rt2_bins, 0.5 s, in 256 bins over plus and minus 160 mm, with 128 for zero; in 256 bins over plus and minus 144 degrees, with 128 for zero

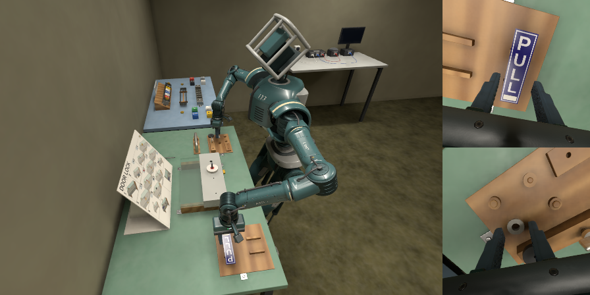R 289 -288 30, 1 1 -100, 32 95 1, 36. L 345 506 68, 0 -1 -100, 100 1 0, 47. Base. Camera 430 1019 887, -10 -80 -59, -99 13 -1

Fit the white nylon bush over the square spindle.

0 128 128 120 128 128 128 171 128 128 128 128 128 128 145 128 128 128
